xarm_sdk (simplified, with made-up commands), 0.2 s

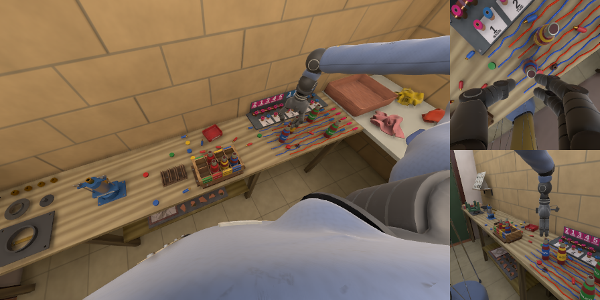R 659 -558 1014, 0 1 -100, -60 -80 0, 35, tips 0 -29 176, 15 28 178, -15 29 178. Base. Head -15 57. Camera 123 -29 1724, 52 -13 -84, -26 -97 -1
arm.set_servo_cartesian([658.8, -558.1, 1014.0, -179.9, 0.3, -36.9])
arm.set_gripper_position(197)
arm.move_thumb(0.0, -29.4, 176.2)
arm.move_index(15.2, 28.1, 178.2)
arm.move_middle(-15.2, 28.6, 178.0)
base.move(0.0, 0.0, 0.0)
head.move(-14.9, 56.9)

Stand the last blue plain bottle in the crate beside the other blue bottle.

arm.set_servo_cartesian([661.6, -573.1, 1013.1, -180.1, 0.0, -36.9])
arm.move_thumb(0.0, -29.5, 176.1)
arm.move_index(15.2, 28.2, 178.1)
arm.move_middle(-15.2, 28.7, 177.9)
